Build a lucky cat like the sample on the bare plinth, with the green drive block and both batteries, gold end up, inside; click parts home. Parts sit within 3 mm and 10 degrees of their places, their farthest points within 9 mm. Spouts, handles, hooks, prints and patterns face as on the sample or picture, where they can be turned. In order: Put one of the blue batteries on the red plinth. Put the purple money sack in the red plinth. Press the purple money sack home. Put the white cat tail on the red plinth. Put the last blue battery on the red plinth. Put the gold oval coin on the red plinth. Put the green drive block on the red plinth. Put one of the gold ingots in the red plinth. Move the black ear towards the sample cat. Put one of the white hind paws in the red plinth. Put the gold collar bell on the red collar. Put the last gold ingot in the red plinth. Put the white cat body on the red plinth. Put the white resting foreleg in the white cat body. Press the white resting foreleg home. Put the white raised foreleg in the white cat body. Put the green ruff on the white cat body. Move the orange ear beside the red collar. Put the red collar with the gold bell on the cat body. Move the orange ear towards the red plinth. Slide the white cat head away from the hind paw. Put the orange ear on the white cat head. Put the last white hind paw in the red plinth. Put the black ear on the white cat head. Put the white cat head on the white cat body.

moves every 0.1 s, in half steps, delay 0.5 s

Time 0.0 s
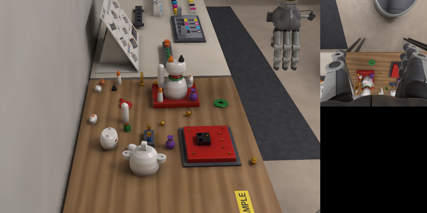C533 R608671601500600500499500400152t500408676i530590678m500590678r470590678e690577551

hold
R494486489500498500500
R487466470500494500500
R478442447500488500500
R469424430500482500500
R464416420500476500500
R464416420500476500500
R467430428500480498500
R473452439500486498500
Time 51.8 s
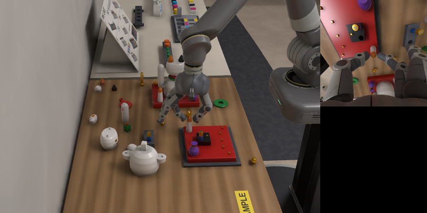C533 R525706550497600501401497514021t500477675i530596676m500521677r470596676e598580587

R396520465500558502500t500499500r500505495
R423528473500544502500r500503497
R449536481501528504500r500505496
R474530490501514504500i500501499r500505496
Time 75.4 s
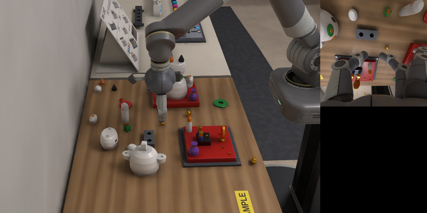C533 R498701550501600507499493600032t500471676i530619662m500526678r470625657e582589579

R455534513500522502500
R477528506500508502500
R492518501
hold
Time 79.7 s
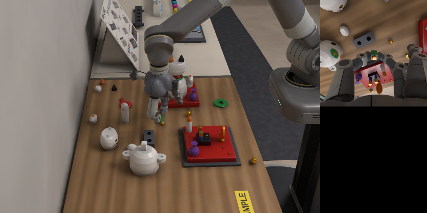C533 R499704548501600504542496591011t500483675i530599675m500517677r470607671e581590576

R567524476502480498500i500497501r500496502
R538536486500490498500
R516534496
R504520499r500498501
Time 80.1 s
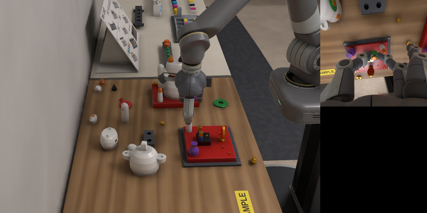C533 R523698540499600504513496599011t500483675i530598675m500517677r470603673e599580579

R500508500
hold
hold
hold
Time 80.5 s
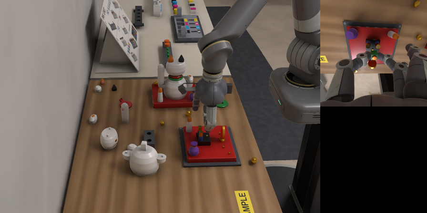C533 R539704535499600505496495600011t500483675i530595676m500517677r470598675e606578580

R500500500
hold
hold
R498506498502498500500
R497514496504498499500
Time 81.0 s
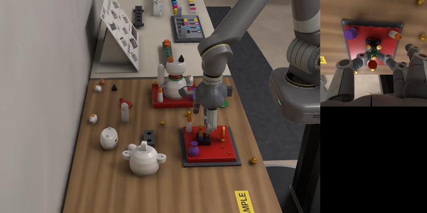C533 R539705535499600505496495600011t500483675i530595676m500517677r470597676e604579579

R497514496
R500510498
R500506500
R500508500
R500508500
R500506500
R500504500
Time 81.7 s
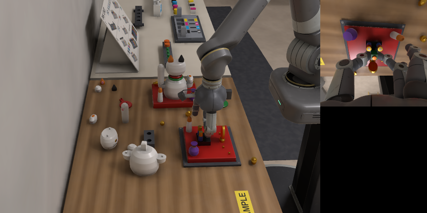C533 R539707534500600507495493600011t500483675i530595676m500517677r470597676e602580578

hold
hold
R500508500
R500514500
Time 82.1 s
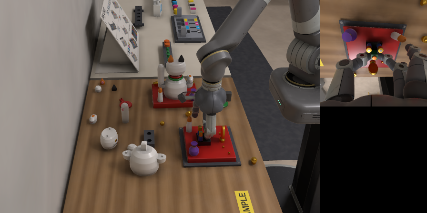C533 R539709534500600507495493600011t500483675i530595676m500517677r470597676e602580577

R500520500
R500524502
R500524502
hold
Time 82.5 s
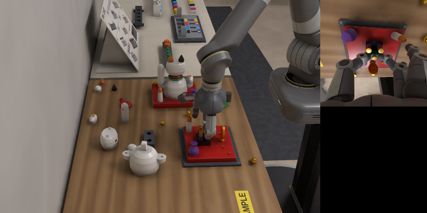C533 R539710534499600506495494600011t500483675i530595676m500517677r470597676e601580577

hold
R500510502t500511496m500480493
R500498502t500499500m500499500
R500498500t500499500m500501500
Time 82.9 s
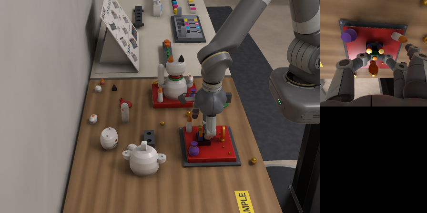C533 R539711534499600506495494600011t500484674i530595676m500518676r470597676e601580577

R500498500t500498500m500502500
R500486500t500498499m500502499
R500472500
R500460500
R500460500t500497500i500505497m500501500r500505497
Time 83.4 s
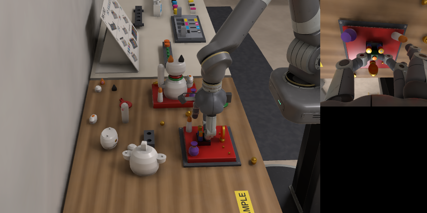C533 R539710534499600507495493600013t500483675i530595676m500518677r470597676e601580577

R500474500t500496501i500516491m500501501r500516491
Rt500495502i500520488m500502502r500517490
Ri500520488r500516489
Rt500497501i500516489r500511491
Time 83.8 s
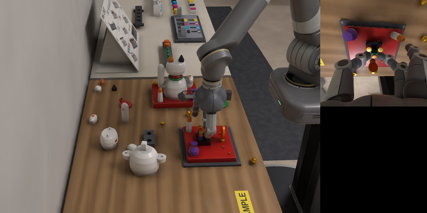C533 R539707534499600506495494600018t500480674i530595676m500521676r470597676e603579578

Rt500498501i500508494m500501501r500509493
Rt500489504m500510503r500507495
Rt500468507i500501498m500531506r500504497
Rt500447504i500503497m500552503r500502498
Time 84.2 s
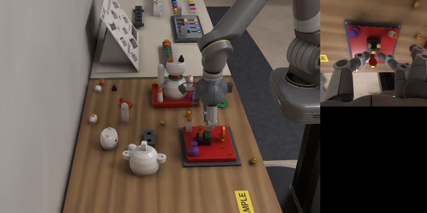C533 R539701534499600506495494600022t500477675i530607669m500523677r470610669e606578580

Rt500443497m500556497
Ri500503498m500540494r500503497
Rt500476493r500504496
Rt500488496
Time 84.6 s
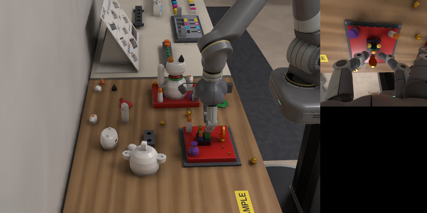C533 R539701534500600506495494600029t500473676i530621660m500525679r470622659e605578580

Rt500494498m500502499
R500498500500498500500t500502499m500496499r500503497
R508490497500488500500t500511500m500488500
R517480491500474500500t500511500
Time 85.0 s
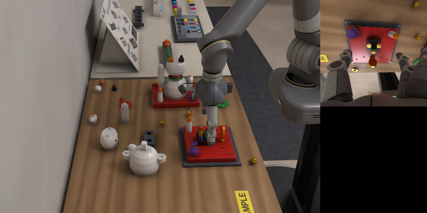C533 R539702534500600506495494600142t500418680i530624657m500584681r470621660e605578580

R525484488500454500500t500511499m500490499
R526494486500438500500t500509499m500490499
R524500486500434500500t500507499m500490499
R523500489498434498500t500506500m500488500
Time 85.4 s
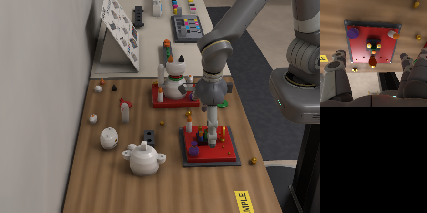C533 R539701534500600506494494600152t500408676i530625657m500589679r470621660e606578580

R521502491498432498500t500506500m500488500
R521504491500432500500t500507500m500487500
R519504489500434500500t500508500m500488500
R521504489500434498500t500509500m500488500
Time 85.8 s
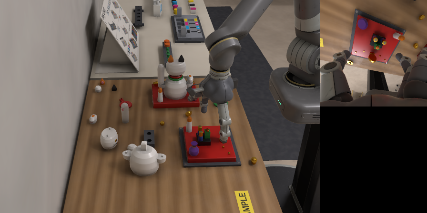C533 R544699532497600506462493592129t500422676i530625657m500575678r470621661e610577582

R521504491500432498500t500509500m500488497
R521504489500432500500t500509500m500488492
R519506489500434500500t500509500m500487487
R519506491500434498500t500510500m500487485
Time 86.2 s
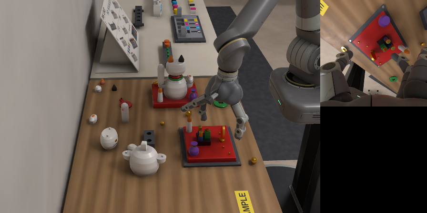C533 R548699529495600503421494561108t500429676i530625657m500560678r470621661e612576583

R519504491500434498500t500510500m500489490
R521504489500432500500t500510498m500490495
R521506489500432500500t500511491m500491499
R519506489500434498500t500512486m500494499
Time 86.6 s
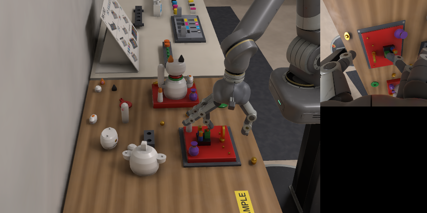C533 R552700527495600501402495519087t500437676i530625657m500547676r470621661e614575584

R519504491502434498500t500512484m500494500
R521504489502432500500t500511489
R521504489500432500500t500509494m500497500
R519506489500434498500t500507498
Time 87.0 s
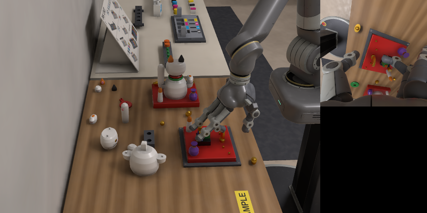C533 R557701524495600498408495461059t500449676i530625657m500530661r470621661e615575585

R517506491500434500500t500506500
R519506489500432500500t500505501
R521506489502432500500t500503500m500497499
R519508489502434500500t500507498i500497503m500489495r500501499
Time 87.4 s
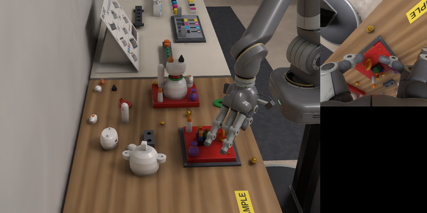C533 R562702522497600497440496420035t500464660i530625657m500523660r470621661e615575585

R519510489500434500500t500501499i500499500m500498499r500504496
R519510491500432500500t500507498i500497502m500491496r500502498
R517512491500432500500t500501501i500502498m500506502r500505496
R515514492502434500500
